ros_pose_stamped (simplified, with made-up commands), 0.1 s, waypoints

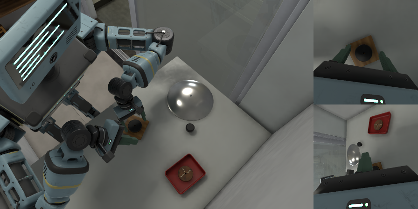R 505 -32 229, 55 48 -68, 3 -83 -56, 0. L 422 76 62, 32 -17 -93, -46 -89 1, 83. Base. Camera 706 -201 976, -24 40 -89, 87 50 -1
right_pose: {position: {x: 0.5050, y: -0.0316, z: 0.2288}, orientation: {x: -0.914, y: 0.069, z: -0.281, w: 0.284}}
right_gripper: {position: 0.0000}
left_pose: {position: {x: 0.4222, y: 0.0761, z: 0.0618}, orientation: {x: 0.956, y: -0.230, z: 0.178, w: 0.048}}
left_gripper: {position: 0.0833}
base: {forward: 0.0000, left: 0.0000, turn_left: 0.000}

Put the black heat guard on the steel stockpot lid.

right_pose: {position: {x: 0.5052, y: -0.0316, z: 0.2282}, orientation: {x: -0.915, y: 0.069, z: -0.280, w: 0.283}}
left_pose: {position: {x: 0.4146, y: 0.0776, z: 0.0569}, orientation: {x: 0.956, y: -0.231, z: 0.173, w: 0.048}}
base: {forward: -0.0001, left: 0.0003, turn_left: 0.000}
